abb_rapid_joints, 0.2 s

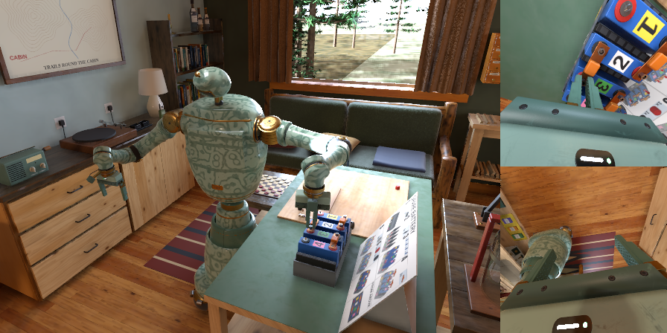R joints 13 52 6 116 164 165 124, 376 -430 48, -9 -1 -100, 0 -100 1, 110. L joints 73 80 -58 95 127 -119 64, 451 503 148, 0 -1 -100, -17 99 -1, 9. Torso joints 305. Base. Camera 1414 668 802, -85 -34 -41, -36 93 -2
T_ROB_R: MoveAbsJ [12.6,52.1,5.9,115.7,164.3,164.6,123.8], vmax, fine, tool0;
T_ROB_R: g_MoveTo 110.0;
T_ROB_L: MoveAbsJ [73.4,80.1,-58.1,95.5,127.2,-119.2,64.1], vmax, fine, tool0;
T_ROB_L: g_MoveTo 9.2;
Set_torso [305.4];
Set_base [0.0,0.0,0.0];

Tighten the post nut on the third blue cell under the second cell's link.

T_ROB_R: MoveAbsJ [12.6,52.0,6.0,115.7,164.3,164.6,123.7], vmax, fine, tool0;
T_ROB_L: MoveAbsJ [70.9,80.0,-55.2,96.1,127.0,-119.8,39.4], vmax, fine, tool0;
T_ROB_L: g_MoveTo 0.1;
